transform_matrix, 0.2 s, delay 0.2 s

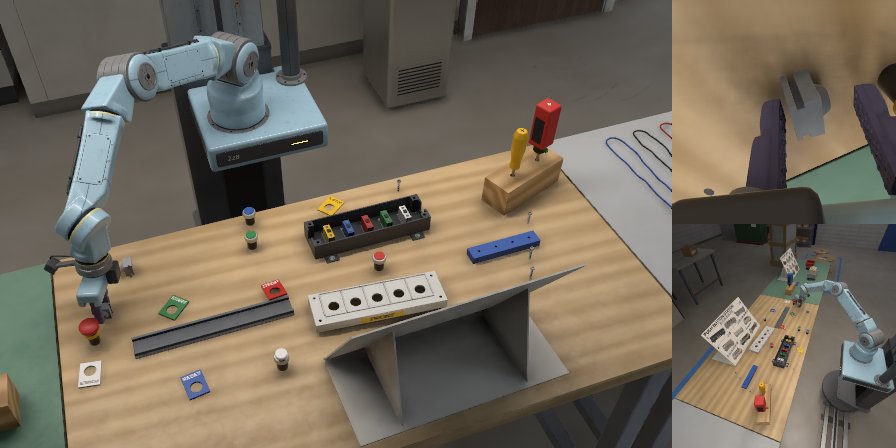R 627 -413 25, 16 -5 -99, 95 -27 17, 41. Base. Camera 1671 -258 1170, -67 22 -70, 33 94 -2
matrix: 0.278 0.947 0.162 0.627 0.961 -0.273 -0.052 -0.413 -0.005 0.170 -0.985 0.025; gripper: 0.041
base: 0.000 0.000 0.000

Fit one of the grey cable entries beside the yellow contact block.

matrix: 0.278 0.947 0.162 0.627 0.961 -0.273 -0.052 -0.414 -0.005 0.170 -0.985 0.023; gripper: 0.001
